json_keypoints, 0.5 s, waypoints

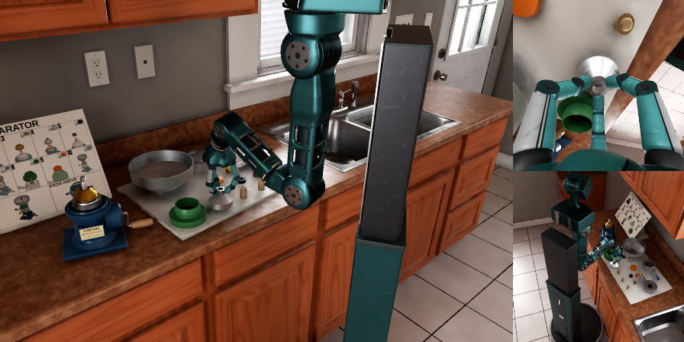R 372 -130 74, 0 0 -100, -73 68 0, 23, tips 0 -21 151, 17 10 151, -16 9 150. Base. Camera -73 959 752, 26 -85 -46, -96 -29 1
{"arm": {"points": [371.4, -129.5, 194.2, 387.1, -144.2, 74.2, 356.1, -115.1, 74.2], "thumb": [0.0, -20.5, 150.9], "index": [17.3, 10.0, 150.7], "middle": [-15.8, 9.1, 149.9]}, "base": [0.0, 0.0, 0.000]}

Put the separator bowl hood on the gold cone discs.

{"arm": {"points": [432.1, -89.8, 274.2, 442.7, -99.4, 154.2, 422.7, -80.6, 154.1], "thumb": [0.0, 7.5, 134.4], "index": [-16.2, -10.0, 124.6], "middle": [15.7, -8.9, 125.9]}, "base": [-0.1, 0.0, 0.000]}
